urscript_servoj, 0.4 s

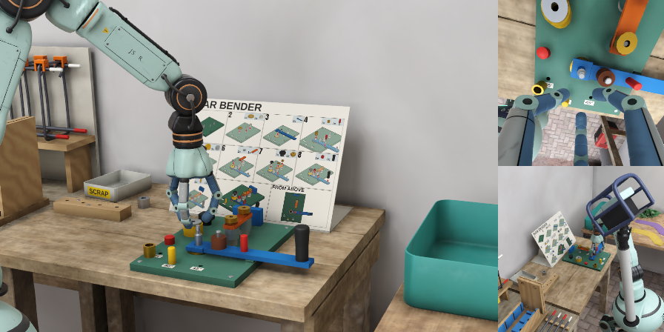R joints 43 8 116 10 48 58, 286 -277 86, 0 -1 -100, -29 -96 1, 39, tips 0 -27 146, 24 14 146, -24 14 146. Torso joints 164. Base. Camera -929 -970 570, 88 41 -26, 42 -91 -2
servoj([0.7557, 0.1474, 2.0173, 0.1673, 0.8359, 1.0067])
rq_move(185)
set_thumb([0.000, -0.027, 0.146])
set_index([0.024, 0.014, 0.146])
set_middle([-0.024, 0.014, 0.146])
set_torso([0.164])
set_base([0.000, 0.000, 0.0000])

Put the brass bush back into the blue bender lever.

servoj([0.6382, 0.0195, 2.2591, 0.1635, 0.7084, 0.9267])
set_middle([-0.025, 0.015, 0.146])
set_base([0.000, 0.000, 0.0001])
